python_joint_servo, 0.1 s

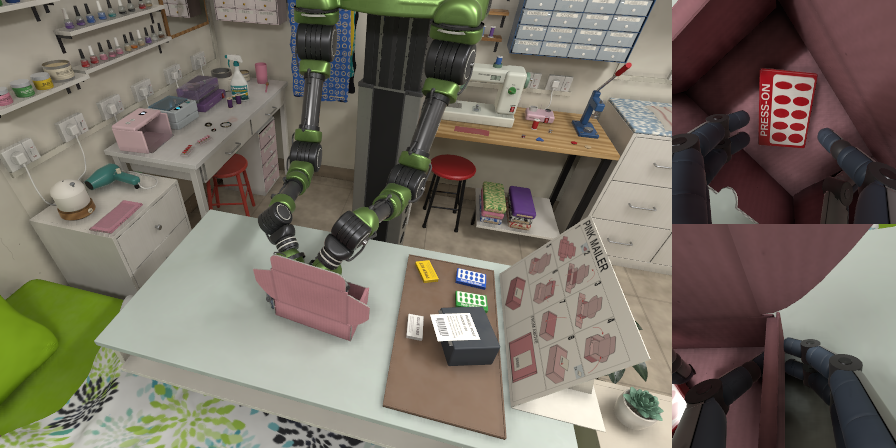R joints -14 23 71 45 -55 66, 742 2 332, 71 10 -70, 13 -99 0, 6, tips 0 -16 144, 12 7 147, -12 7 145. L joints -6 29 76 21 -71 147, 691 116 347, 0 0 -100, 79 -62 0, 66, tips 0 42 145, 12 -41 146, -12 -41 147. Torso joints 578. Base. Camera 1283 421 1156, -70 -33 -63, -43 90 2
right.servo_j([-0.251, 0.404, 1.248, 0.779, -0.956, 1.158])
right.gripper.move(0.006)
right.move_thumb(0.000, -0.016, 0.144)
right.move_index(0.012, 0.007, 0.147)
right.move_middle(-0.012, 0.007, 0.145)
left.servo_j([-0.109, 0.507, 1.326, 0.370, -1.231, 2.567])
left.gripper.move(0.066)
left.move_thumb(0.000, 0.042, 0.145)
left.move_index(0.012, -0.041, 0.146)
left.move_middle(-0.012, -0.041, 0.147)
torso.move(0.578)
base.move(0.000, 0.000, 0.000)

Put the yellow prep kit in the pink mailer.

right.servo_j([-0.251, 0.406, 1.242, 0.781, -0.956, 1.155])
right.gripper.move(0.000)
right.move_thumb(0.000, -0.012, 0.142)
right.move_index(0.012, 0.000, 0.144)
right.move_middle(-0.012, 0.006, 0.145)
left.servo_j([-0.099, 0.519, 1.459, 0.367, -1.374, 2.604])
left.gripper.move(0.067)
left.move_thumb(0.000, 0.043, 0.145)
left.move_index(0.012, -0.042, 0.146)
left.move_middle(-0.012, -0.042, 0.147)
